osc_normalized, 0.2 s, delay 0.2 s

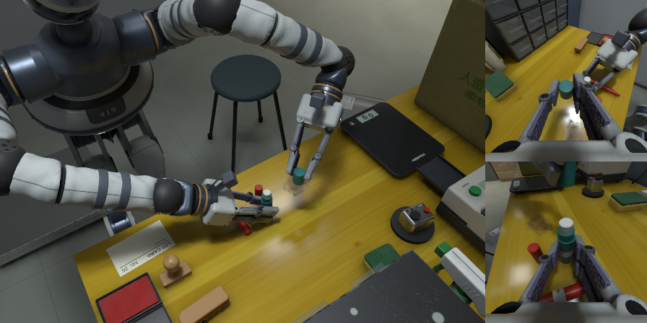R 488 194 786, 25 82 -51, 96 -29 0, 23. L 504 269 885, 45 -69 -56, -84 -55 0, 23. Camera 892 -90 1516, -56 33 -76, 53 85 -3

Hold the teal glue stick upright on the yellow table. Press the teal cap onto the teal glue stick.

[0.000, 0.000, 0.000, 0.000, 0.000, 0.000, 1.00, -0.033, -0.103, -0.012, 0.000, 0.008, -0.042, 1.00]
